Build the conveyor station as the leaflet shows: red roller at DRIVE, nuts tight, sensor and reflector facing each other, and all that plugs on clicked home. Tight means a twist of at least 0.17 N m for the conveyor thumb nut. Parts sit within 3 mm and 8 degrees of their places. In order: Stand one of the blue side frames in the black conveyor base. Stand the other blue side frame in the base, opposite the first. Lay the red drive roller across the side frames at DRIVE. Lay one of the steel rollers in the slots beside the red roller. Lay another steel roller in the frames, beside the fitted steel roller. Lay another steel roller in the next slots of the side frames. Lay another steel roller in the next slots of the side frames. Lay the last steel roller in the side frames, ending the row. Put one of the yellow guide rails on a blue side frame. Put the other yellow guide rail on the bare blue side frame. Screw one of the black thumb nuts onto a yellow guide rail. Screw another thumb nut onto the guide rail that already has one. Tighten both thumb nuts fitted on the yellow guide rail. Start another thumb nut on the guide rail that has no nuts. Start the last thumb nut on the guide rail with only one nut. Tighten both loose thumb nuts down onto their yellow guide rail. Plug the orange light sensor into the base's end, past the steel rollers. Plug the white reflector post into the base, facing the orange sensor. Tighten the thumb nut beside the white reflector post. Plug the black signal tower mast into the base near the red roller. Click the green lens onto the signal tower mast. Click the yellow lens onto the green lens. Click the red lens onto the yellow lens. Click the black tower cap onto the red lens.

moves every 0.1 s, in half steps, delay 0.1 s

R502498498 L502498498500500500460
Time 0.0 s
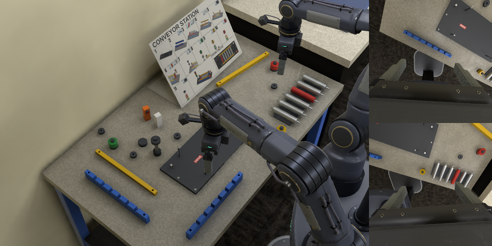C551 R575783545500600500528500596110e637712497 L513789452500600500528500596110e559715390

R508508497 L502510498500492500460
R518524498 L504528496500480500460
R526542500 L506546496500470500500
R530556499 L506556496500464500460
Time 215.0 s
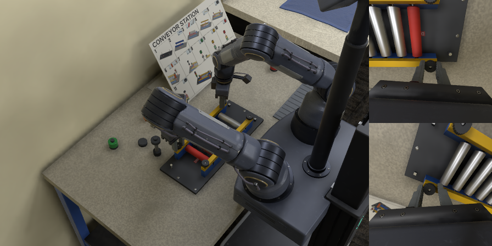C551 R526844554500600500492500400032e548726508 L484844502500600501431501428024e480729447

R502498500500392500500
R502498500500400500500e513484537
R502498498500438500500
R502498498500476500500
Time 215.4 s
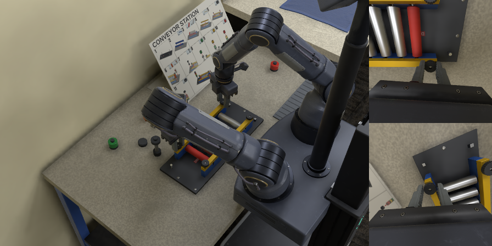C551 R526844554500600500564500423032e551721517 L484844502500600501431501428024e480729447

hold
R502500500500502500484
hold
hold
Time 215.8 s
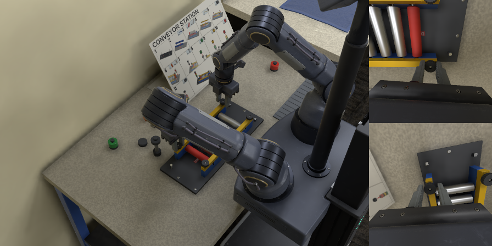C551 R526844554500600500572500430032e552721517 L484844502500600501431501428024e480729447

R504498498
hold
hold
R504498498500520500500
R504498498500536500500
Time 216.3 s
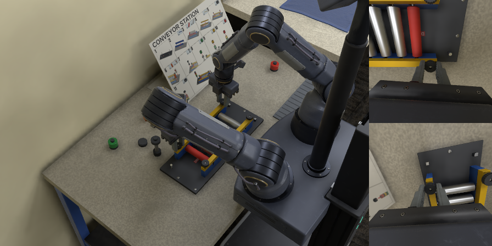C551 R526844554500600500571500429026e551721517 L484844502500600500431501428024e480729447

R504498498500530500500
hold
hold
R504498498500502500510 L502498498498500500510
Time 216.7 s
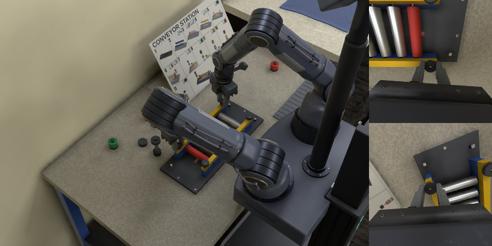C551 R526844554500600500559500419026e551721515 L484844502500600500431501428024e480729447

R504498498500502500508
hold
hold
hold
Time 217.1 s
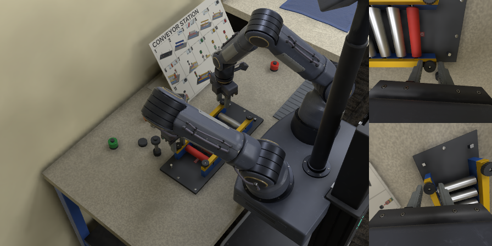C551 R526844554500600500558500419034e551721515 L483844501500600500430500428034e480729447

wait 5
R502498502
hold
hold
R504500500
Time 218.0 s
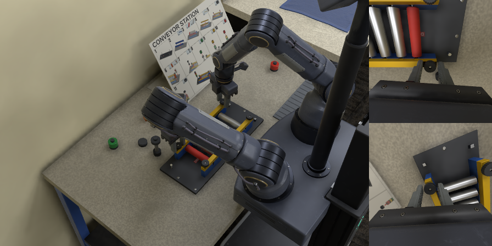C551 R526844554500600500558500418034e551721515 L484844501500600500431500428034e480729448

hold
R502494500 L500494500
R502462500 L498470504500490502500
R509432507500496500500 L493448513500476502500
R531428532500478500500 L486452527500452500500
R549444560500458500500 L475472542500428500510
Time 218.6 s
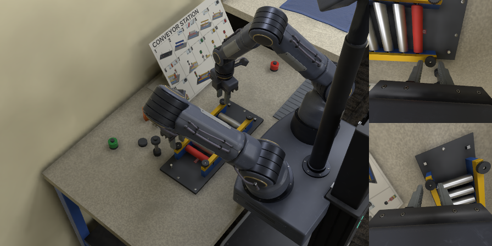C551 R527837554500600500559500419034e555717513 L482839503500600500437500423034e482726446

R561456577500450500500 L468486551500418500500
R565462583500448500500 L468490551500416500500
R569466580500448500500 L468492551500416500500
R567466581500448500500 L470492551500416502500
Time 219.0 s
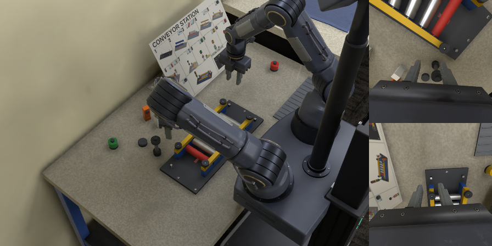C551 R538827569499600500582501443034e567709526 L476835512500600500488500401044e484726453

R567464581500448498500 L468496551500414502500
R567464583502448498500 L466498551500414500500
R565466579502448500500 L466500549500416500500
R567464581500448500500 L466500551500416502500
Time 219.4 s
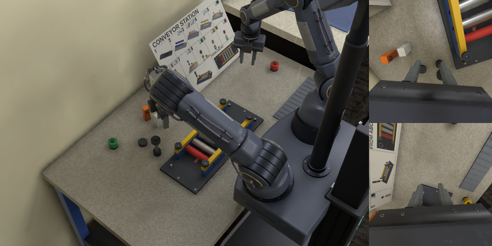C551 R552819586500600500598500478034e580705538 L469834523500600500549499413044e485728463

R567466581500450500500e544500540 L468502551500414502500
R561470575502452500500 L468504551502416502500
R549478562502460500500 L466508549502414502500
R536488543500472500500 L468508549500416500500
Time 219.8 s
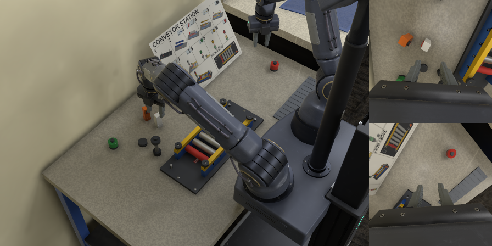C551 R566813604499600500599501515034e590704547 L462835535500600500591500458044e486733474

R522496522500484498500 L466510549500414500500
L466514549500416500500
R500498498502498500500 L471518543500424502500
L475520536502434502500
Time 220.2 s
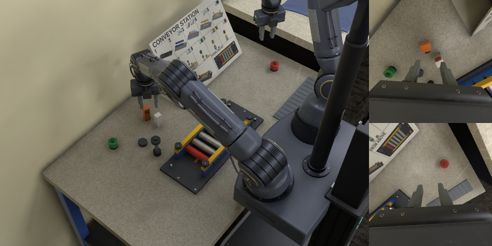C551 R571811610500600500596500528034e593705551 L454837545500600499598500518044e488741485

L486512521502460502500
hold
L502498498500498500500
hold
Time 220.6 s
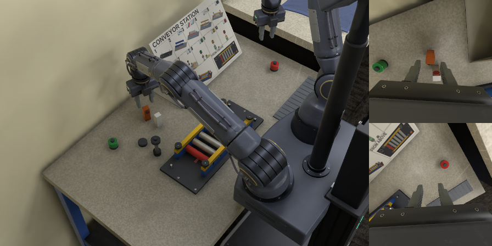C551 R571811610500600500596500529034e593705551 L451840551500600500588500548044e489748490

hold
L500500498
hold
R500498496
hold
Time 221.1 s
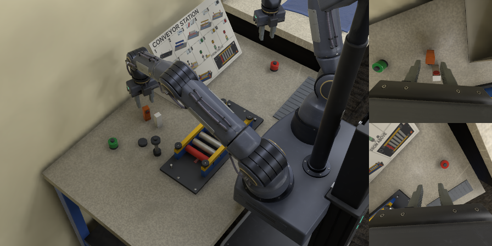C551 R571811610500600500596500529034e593705551 L451840551500600500588500548044e489748490

R500498496
hold
hold
hold
L500526496
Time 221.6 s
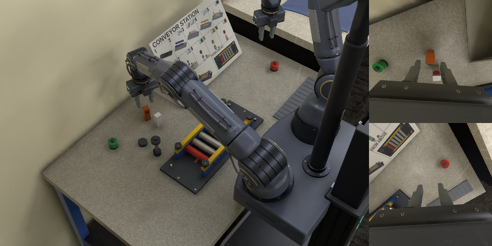C551 R571811610500600500596500529034e593705550 L451840551500600500588500548044e489748490

L500552496
L500554496
L502534498
L502516498
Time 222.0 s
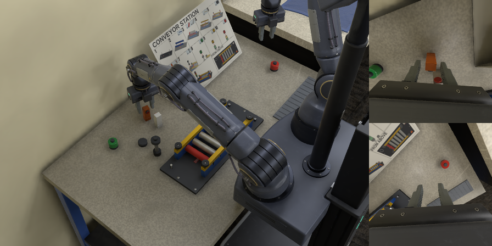C551 R570811610500600500596500529034e593705550 L451849551500600500588500548044e488752492

hold
hold
L502498498502500500460
L502498498500500500460
L500498498500500500460
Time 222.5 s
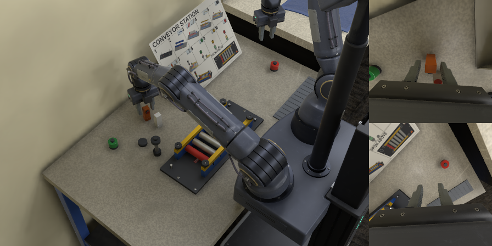C551 R571811610500600500596500529034e593705550 L451850551500600500588500548044e487754492

hold
L502498498500500500465
hold
hold
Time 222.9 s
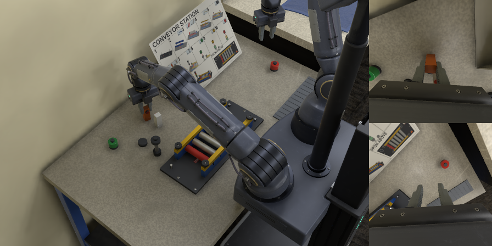C551 R571811610500600500596500529034e593705550 L451850551500600500588500548023e487754492

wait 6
L500498496
hold
hold
hold
L500462498
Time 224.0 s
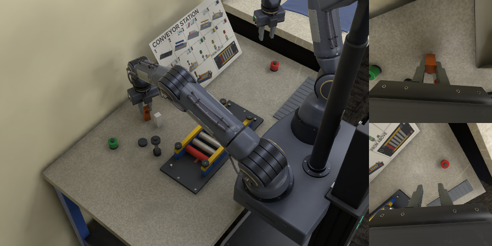C551 R571811610500600500596500529034e593705550 L451850550500600500588500548023e487754492

L502426498500502500500
L514404499502512500500
L532406495500528500500e512442473
L562430493500550500500
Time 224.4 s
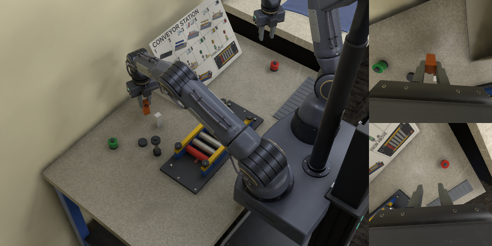C551 R571811610500600500596500529034e593705550 L452838550500600500589500545023e489746489

L592456492500568500500
L608476491500576500500
L608484491498576500500
L608486491498578498500
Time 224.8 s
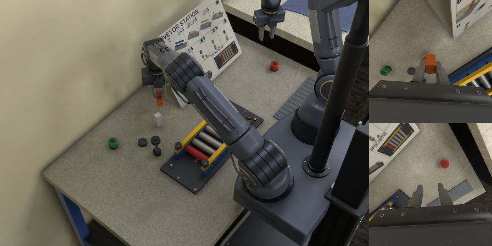C551 R571811609500600500596500529034e593705550 L468827549499600501600501502023e493733483

L608486491500576498500
L610486491500576500500
L610486491500578500500
L608486491500576500500
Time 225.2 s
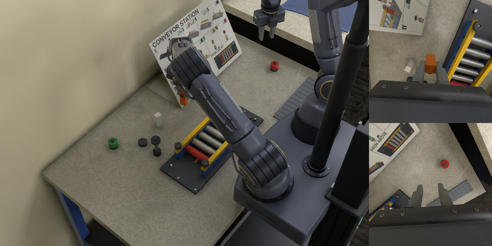C551 R571811610500600500596500529034e593705550 L492825548499600500585501447023e498725480

L608486491500576498500
L605488489498576498500
L607486489500578500500
L608486491500576500500
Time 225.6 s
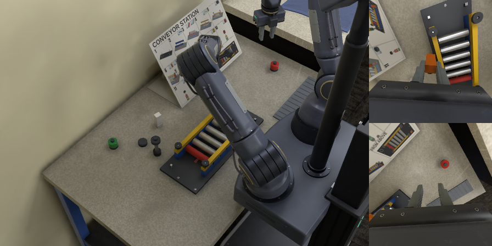C551 R571811610500600500596500529034e593705550 L514822546500600500543500409023e503722481

L610486491500578500500
L608488491500578500500
L610490491500578498500
L606502491500576498500
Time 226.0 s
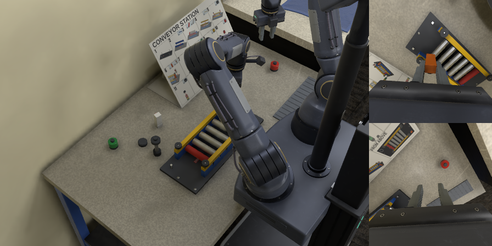C551 R571811610500600500596500529034e593705550 L538820544499600500486500401023e508721484

L597520490500572500500
L566552492500552500500
L528578496500528500500
L504582498
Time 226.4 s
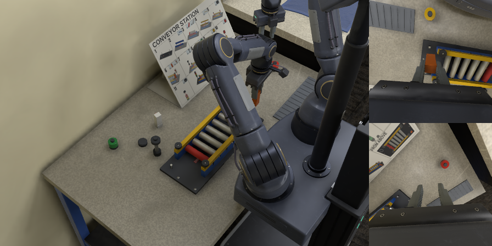C551 R571811610500600500596500529034e593705550 L557824543499600500441499420023e514724493

L500566496
L500536496
L500512498502500500500
L500500498
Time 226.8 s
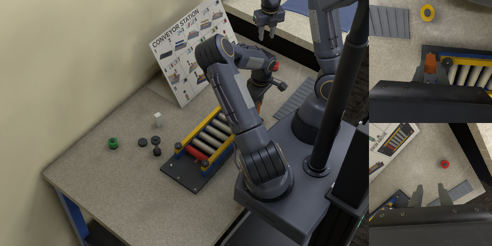C551 R571811610500600500596500529034e593705550 L557838543500600500437500422023e515731499

hold
L500500498
L500516498e493516509
L500532498e495524516
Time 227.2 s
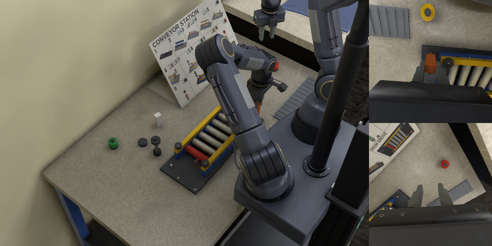C551 R571811610500600500596500529034e593705550 L557839543500600500437500422023e515731499

L500532498e499520516
L500520498e503512510
L500516498e501510508
R500498496 L498516498e501508506
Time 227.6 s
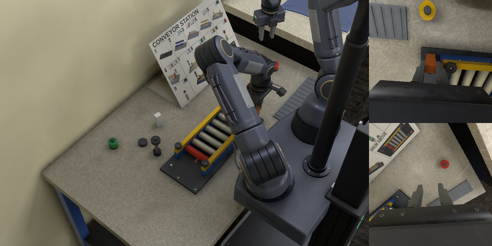C551 R571811610500600500596500529034e593705551 L557845543500600500437500422023e514735502

hold
L500502498
hold
hold
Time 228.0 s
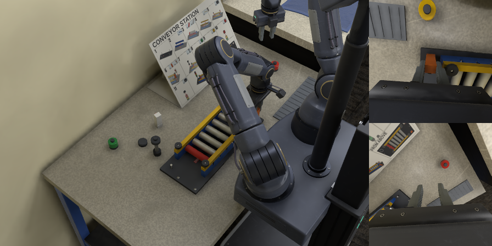C551 R571811609500600500596500529034e593705550 L557847543500600500437500422023e515736503

L500506498
L500512498
L500518498
L498524498
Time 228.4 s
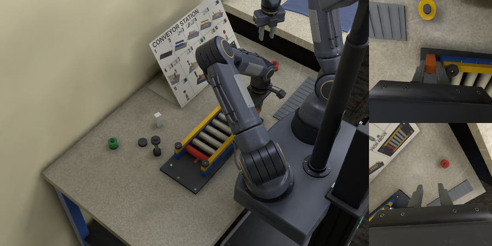C551 R571811609500600500596500529034e593705550 L557847543500600500437500422023e515736503

hold
L498524498
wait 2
L498514498
L498506498
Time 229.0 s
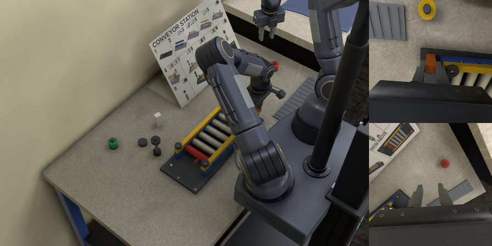C551 R570811609500600500596500529034e592705551 L557847543500600500437500422023e515737503

L500498498
L500492498
hold
hold
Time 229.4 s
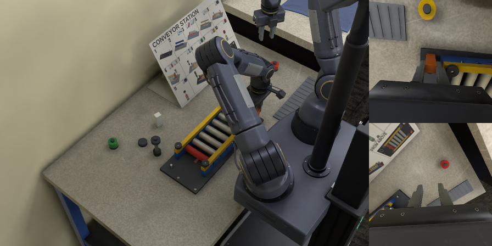C551 R571811610500600500596500529034e593705550 L557847543500600500437500422023e515736503

L500494498
L500498498500500500510
L500498498500500500507
hold
hold
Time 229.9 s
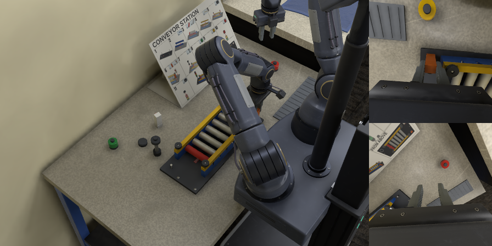C551 R571811609500600500596500529034e593705550 L557847543500600500437500423024e515736503

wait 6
L500500498
hold
hold
L500500496
hold
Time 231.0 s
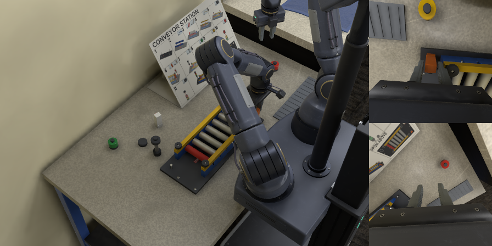C551 R571811610500600500596500529034e593705550 L557848543500600500437500422030e515736503

R502498500 L500492498
R515492515 L500462498
R531490530 L496432498500494500500
R535496535 L474426496500474500500
R531504530 L446442497500450500514
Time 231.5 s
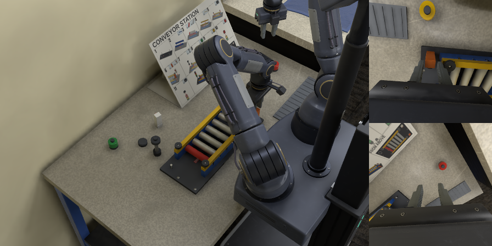C551 R574810613500600500596500529034e594706552 L557840543500600500438500422030e514732500

R515504517 L421470497500430500500
L411492495500420500500
L405504494500416500500
L403506496500416500500
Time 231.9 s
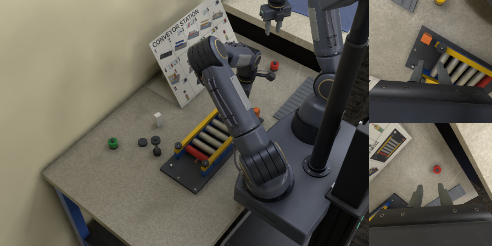C551 R578811617500600500596500529034e594707555 L542833543500600500480500402030e509726491

L405506496500418500500
L405506496500418500500
L403506494500416500500
L405506496500416502500
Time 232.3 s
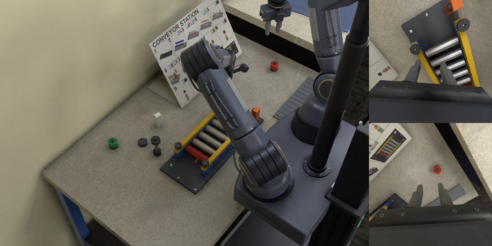C551 R578811617500600500596500529034e594707555 L521834542501600500541500409044e504725485

L403504496500416502500
L405504496500416500500
L401506494500414500500
L403508494500416500500
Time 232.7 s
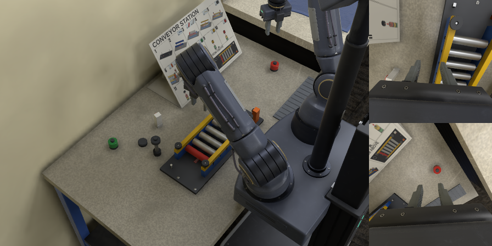C551 R578811617500600500596500529034e594707555 L501836542500600500587500450044e500725483

L405506496500418502500
L403506496500416502500
L407506496500416500500
L407506494502418500500
